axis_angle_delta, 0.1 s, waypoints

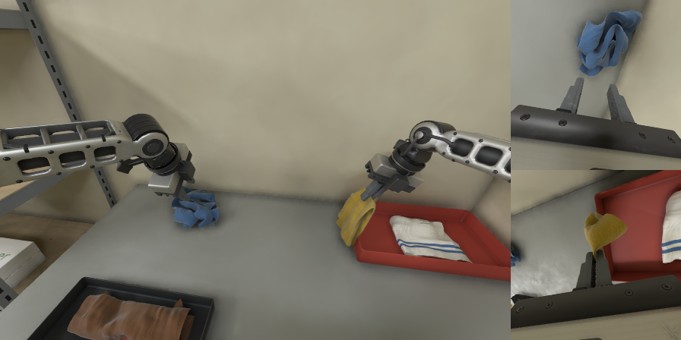R 560 -357 143, 25 27 -93, -22 -92 -32, 4. L 595 120 181, 45 -12 -88, 85 -22 47, 39. Base. Head -6 32. Camera 130 -9 513, 85 -9 -52, -10 -100 0

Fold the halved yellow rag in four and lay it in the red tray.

right position: -0.9 -3.3 -1.5; rotation: 0.96 -0.28 0.03 2.8; gripper: 0.3
left position: 0.0 0.0 0.0; rotation: -0.02 -0.99 0.12 0.8
base: 0.0 0.0 0.0
head: 0.5 0.6
